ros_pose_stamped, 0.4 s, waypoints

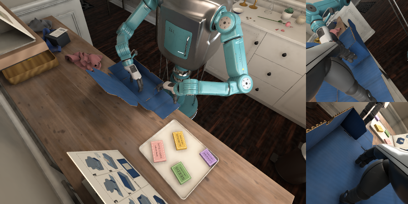R 467 -21 817, 7 0 -100, 14 99 1, 80, tips 15 0 124, 21 94 125, 4 94 125. L 407 179 841, 0 -12 -99, -1 99 -12, 96, tips 15 12 123, 21 -104 125, 4 -105 125. Base. Camera 910 531 1575, -45 -41 -80, -70 71 3
right_pose: {position: {x: 0.4672, y: -0.0213, z: 0.8167}, orientation: {x: 0.070, y: 0.997, z: 0.002, w: 0.035}}
right_gripper: {position: 0.0796}
right_thumb: {thumb_x: 0.0152, thumb_y: -0.0004, thumb_z: 0.1243}
right_index: {index_x: 0.0213, index_y: 0.0939, index_z: 0.1254}
right_middle: {middle_x: 0.0043, middle_y: 0.0944, middle_z: 0.1253}
left_pose: {position: {x: 0.4073, y: 0.1791, z: 0.8410}, orientation: {x: 0.005, y: -0.998, z: 0.061, w: 0.001}}
left_gripper: {position: 0.0960}
left_thumb: {thumb_x: 0.0148, thumb_y: 0.0120, thumb_z: 0.1231}
left_index: {index_x: 0.0212, index_y: -0.1043, index_z: 0.1247}
left_middle: {middle_x: 0.0044, middle_y: -0.1055, middle_z: 0.1254}
base: {forward: 0.0000, left: 0.0000, turn_left: 0.000}

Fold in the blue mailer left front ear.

right_pose: {position: {x: 0.4655, y: -0.0222, z: 0.8056}, orientation: {x: 0.071, y: 0.997, z: 0.002, w: 0.032}}
right_gripper: {position: 0.0648}
right_thumb: {thumb_x: 0.0191, thumb_y: 0.0058, thumb_z: 0.1251}
right_index: {index_x: 0.0203, index_y: 0.0939, index_z: 0.1255}
right_middle: {middle_x: 0.0034, middle_y: 0.0937, middle_z: 0.1259}
left_pose: {position: {x: 0.3884, y: 0.1271, z: 0.8388}, orientation: {x: 0.007, y: -0.998, z: 0.062, w: -0.001}}
left_thumb: {thumb_x: 0.0148, thumb_y: 0.0121, thumb_z: 0.1232}
left_index: {index_x: 0.0212, index_y: -0.1061, index_z: 0.1245}
left_middle: {middle_x: 0.0043, middle_y: -0.1068, middle_z: 0.1252}
